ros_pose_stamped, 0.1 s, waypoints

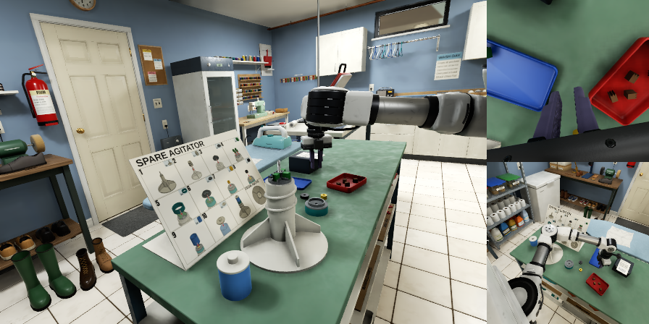R 764 -37 84, 1 0 -100, -59 -81 0, 18. Base. Camera 155 719 403, 80 -53 -29, -57 -81 -9
pose: {position: {x: 0.7638, y: -0.0374, z: 0.0841}, orientation: {x: 0.951, y: -0.311, z: 0.003, w: 0.002}}
gripper: {position: 0.0180}
base: {forward: 0.0000, left: 0.0000, turn_left: 0.000}

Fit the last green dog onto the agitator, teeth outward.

pose: {position: {x: 0.8225, y: -0.0159, z: 0.0831}, orientation: {x: 0.925, y: -0.380, z: 0.004, w: -0.002}}
base: {forward: 0.0001, left: -0.0002, turn_left: 0.000}
